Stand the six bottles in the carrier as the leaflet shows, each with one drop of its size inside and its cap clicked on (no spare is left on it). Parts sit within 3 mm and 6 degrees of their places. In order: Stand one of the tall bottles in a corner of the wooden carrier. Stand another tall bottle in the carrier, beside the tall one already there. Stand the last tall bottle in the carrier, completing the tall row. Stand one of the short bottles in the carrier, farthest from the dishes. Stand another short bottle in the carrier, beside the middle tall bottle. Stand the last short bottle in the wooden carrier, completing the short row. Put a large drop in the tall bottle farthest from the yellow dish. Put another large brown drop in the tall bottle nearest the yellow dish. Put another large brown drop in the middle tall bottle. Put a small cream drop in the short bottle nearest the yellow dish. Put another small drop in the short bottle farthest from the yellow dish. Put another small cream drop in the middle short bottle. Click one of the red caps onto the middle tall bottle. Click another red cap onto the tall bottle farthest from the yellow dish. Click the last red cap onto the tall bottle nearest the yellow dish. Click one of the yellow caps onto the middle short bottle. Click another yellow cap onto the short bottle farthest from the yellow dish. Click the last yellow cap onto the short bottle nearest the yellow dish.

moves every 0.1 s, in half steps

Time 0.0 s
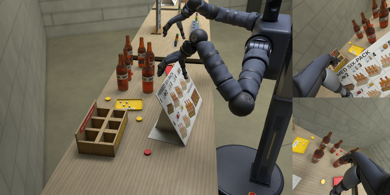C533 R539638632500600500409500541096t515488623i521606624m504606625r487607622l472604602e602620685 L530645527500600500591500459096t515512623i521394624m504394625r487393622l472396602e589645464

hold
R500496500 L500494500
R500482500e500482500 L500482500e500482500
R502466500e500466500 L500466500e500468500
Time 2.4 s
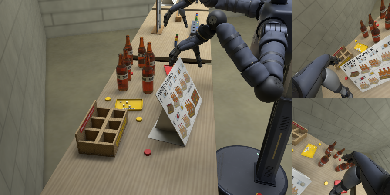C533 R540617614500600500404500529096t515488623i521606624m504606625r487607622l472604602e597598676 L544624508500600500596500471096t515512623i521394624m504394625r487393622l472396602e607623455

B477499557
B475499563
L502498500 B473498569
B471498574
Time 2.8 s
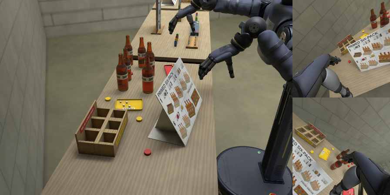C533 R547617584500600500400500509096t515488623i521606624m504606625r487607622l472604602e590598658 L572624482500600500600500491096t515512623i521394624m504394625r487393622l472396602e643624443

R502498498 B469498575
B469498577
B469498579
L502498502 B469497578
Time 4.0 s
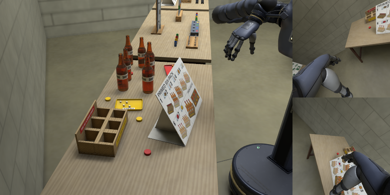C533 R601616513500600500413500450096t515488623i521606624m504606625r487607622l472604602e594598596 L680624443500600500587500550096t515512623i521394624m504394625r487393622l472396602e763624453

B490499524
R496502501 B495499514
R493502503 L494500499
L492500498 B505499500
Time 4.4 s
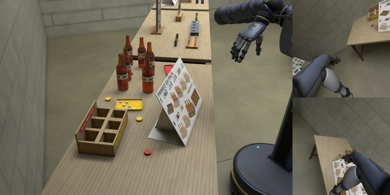C533 R605616510500600500415500448096t515488623i521606624m504606625r487607622l472604602e596598592 L686624443500600500585500553096t515512623i521394624m504394625r487393622l472396602e771624457

B514499496
B524499495
B533499494
R493504494 B542499493
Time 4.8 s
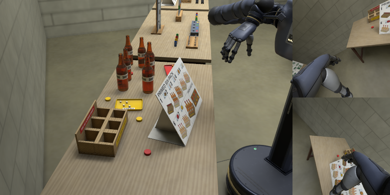C533 R592616508500600500413500450096t515488623i521606624m504606625r487607622l472604602e588598591 L672624438500600500587500550096t515512623i521394624m504394625r487393622l472396602e760623451

B549499490
B554499487
B559499485
B564499484
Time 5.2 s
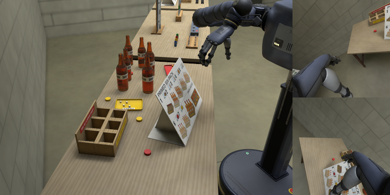C533 R567616501500600500411500454096t515488623i521606624m504606625r487607622l472604602e568598584 L643624428500600500589500546096t515512623i521394624m504394625r487393622l472396602e733623437

B566499483
B567499482
B567499482
B565499482
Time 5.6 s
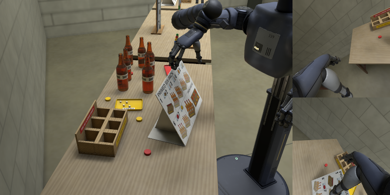C533 R536617495500600500408500460096t515488623i521606624m504606625r487607622l472604602e542598578 L607624417500600500591500540096t515512623i521394624m504394625r487393622l472396602e698623421

B562500483
B558500484
B553500484
B546500486
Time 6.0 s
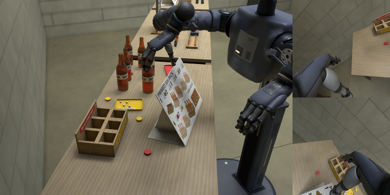C533 R510617491500600500407500464096t515488623i521606624m504606625r487607622l472604602e519598574 L578624410500600500593500536096t515512623i521394624m504394625r487393622l472396602e667623409

B538500488
B529500490
B521500493
B511500497
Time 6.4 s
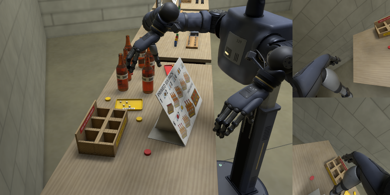C533 R497617490500600500406500466096t515488623i521606624m504606625r487607622l472604602e507598573 L563624408500600500594500534096t515512623i521394624m504394625r487393622l472396602e651623404

hold
hold
hold
hold
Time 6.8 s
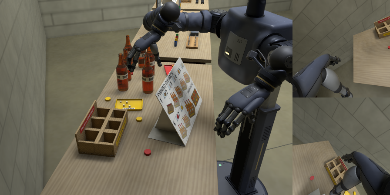C533 R499616490500600500406500466096t515488623i521606624m504606625r487607622l472604602e507598572 L564624408500600500594500534096t515512623i521394624m504394625r487393622l472396602e650623403

hold
hold
hold
hold
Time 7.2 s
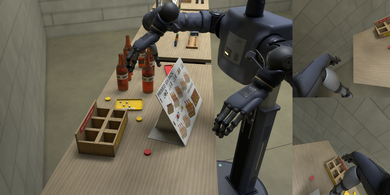C533 R498616490500600500406500467096t515488623i521606624m504606625r487607622l472604602e507598573 L563624408500600500594500534096t515512623i521394624m504394625r487393622l472396602e650623403

hold
Rr500499500
Ri501500500m501500500r500482501l500495503
Ri502500500r501452490l503467506
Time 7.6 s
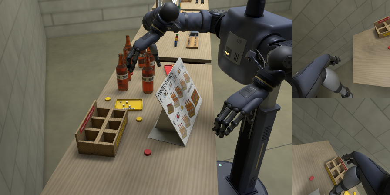C533 R498616491500600500406500467096t515488623i522605624m505606625r488593623l472600605e507598573 L563624408500600500594500534096t515512623i521394624m504394625r487393622l472396602e650623403

Ri502500500m502500500r502439461l507440489
Rr502459450l507445459
Rr501485464l502474455
Rr501498482l501496472
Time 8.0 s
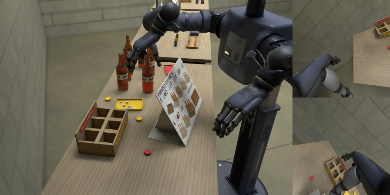C533 R498616491500600500406500467096t515488623i523606624m506606625r490540572l478538565e507598573 L564624408500600500594500534096t515512623i521394624m504394625r487393622l472396602e650623403

Rl500501491
Rr500501496l501500496
Rr500500498l500500498
R504502501498500498500r500500499
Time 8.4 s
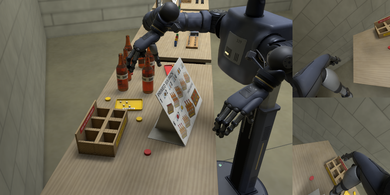C533 R498616491500600500406500467096t515488623i523606624m506606625r490540567l479539560e507598573 L564624408500600500594500534096t515512623i521394624m504394625r487393622l472396602e650623403

R505506503497500493500
R507510504498500491500e498504510
R509512504496498487500e497500514
R513512505493498482500e498498522
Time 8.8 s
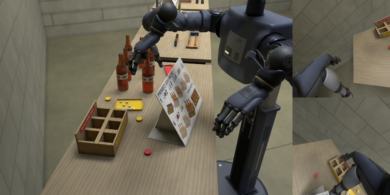C533 R500619491509600497406507466096t515488623i523606624m506606625r490540566l478539559e506599575 L564624408500600500594500534096t515512623i521394624m504394625r487393622l472396602e650623404

R517514506492500480500e497502524
R521514508492500478500e497506524
R525514509491500474500e497510524
R529518510490502469500e498510532
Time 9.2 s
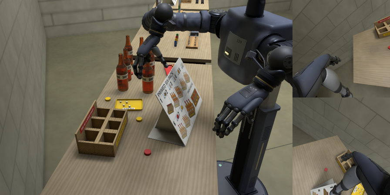C533 R506622492527596490409522465096t515488623i523606624m506606625r490540566l478539559e506600580 L564624408500600500594500534096t515512623i521394624m504394625r487393622l472396602e650623403

R534514511489502465500e498510532
R538510514488502461500e499510536 Le500498502
R542506515486506458500e500508541 Le500502500
R544502517487508454500e500512543
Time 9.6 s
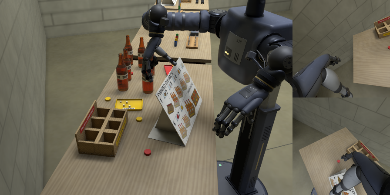C533 R516624495554582480418545465096t515488623i523606624m506606625r490540566l478539559e506602588 L564624408500600500594500534096t515512623i521394624m504394625r487393622l472396602e650623403

R545492517486508450500e501510545
R547486518486512446500e502510549
R547478520487514442500e506512552
R545468521486516438500e508512551
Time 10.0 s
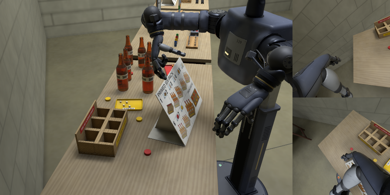C533 R528619498579550466440572465096t515488623i523606624m506606625r490540566l478539559e506604598 L564624408500600500594500534096t515512623i521394624m504394625r487393622l472396602e650623403

R542458523487518434500e511514557
R534450525489520433500e513512556
R525442526490522429500e516512554
R515434526491524425500e519512557
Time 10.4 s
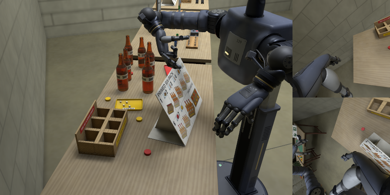C533 R535605503586502449478591465096t515488623i523606624m506606625r490540566l478539559e509607611 L564624408500600500594500534096t515512623i521394624m504394625r487393622l472396602e649623403

R505430526493526423500e521510555
R491426527496526420500e525508560
R478426530496528418500e529510561
R463430533497528416500e532510562
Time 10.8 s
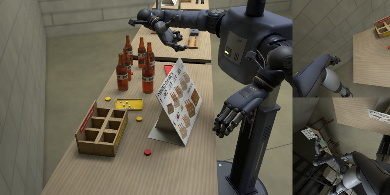C533 R532589507564458435521590463096t515488623i523606624m506606625r490540566l478539559e515609624 L564624408500600500594500534096t515512623i521394624m504394625r487393622l472396602e650623404

R448436536499526412500e533506558
R435442538500526410500e536506556
R429454541500526410500e540504557
R421468545500526408500e542502553
